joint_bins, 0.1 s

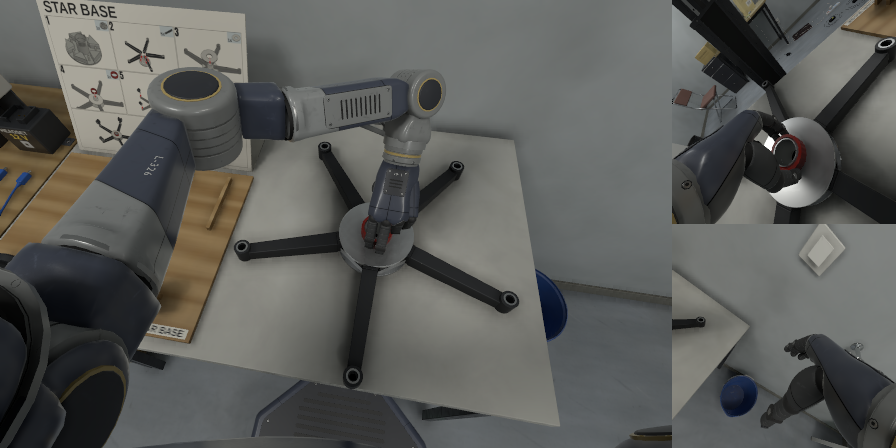R joints 75 86 -46 90 78 -98 8, 463 -427 314, 0 0 -100, 100 0 0, 96, tips 15 -12 123, 21 106 124, 4 106 125, -13 107 122, -28 104 102. L joints -2 83 -96 52 116 -104 -127, 421 -17 54, 0 0 -100, 100 -6 0, 51, tips 17 -14 124, 24 -80 125, 5 -80 125, -10 -43 56, -22 -42 51. Torso joints 505. Base. Head 9 58. Camera 101 8 571, 52 8 -85, 16 -99 0

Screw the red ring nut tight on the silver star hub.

128 128 128 128 128 128 128 255 128 128 128 128 128 128 128 128 128 128 128 128 128 128 128 128 128 128 128 128 128 128 95 128 128 128 128 128 128 128 128 128 128 128 128 128 128 128 128 128 128 128 128 128
